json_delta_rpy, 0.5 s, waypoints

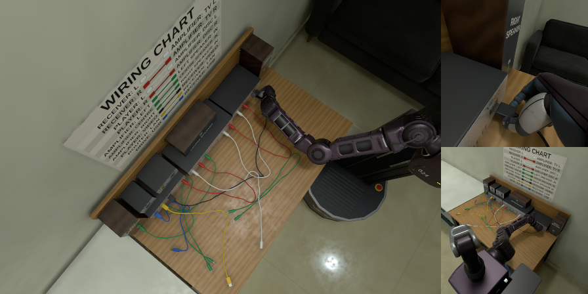R 107 -701 42, 1 -49 -87, -100 0 -2, 8, tips 12 25 104, 13 54 106, 6 37 54, -8 36 48, -18 35 44. Base. Camera 663 -504 1240, -19 -15 -97, -60 80 0

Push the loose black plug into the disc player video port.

{"arm": {"position": {"x": 2.3, "y": -3.9, "z": 0.1}, "rotation": {"roll": -0.1, "pitch": -0.1, "yaw": 0.1}, "grip": 0.00, "thumb": {"thumb_x": 3.0, "thumb_y": 18.0, "thumb_z": -6.0}, "index": {"index_x": 3.1, "index_y": -20.1, "index_z": -7.0}, "middle": {"middle_x": 0.0, "middle_y": 0.0, "middle_z": -1.0}, "ring": {"ring_x": 0.0, "ring_y": 0.0, "ring_z": -0.9}, "little": {"little_x": 0.9, "little_y": 0.0, "little_z": -0.8}}, "base": {"forward": 0.1, "left": 0.0, "turn_left": 0.0}}
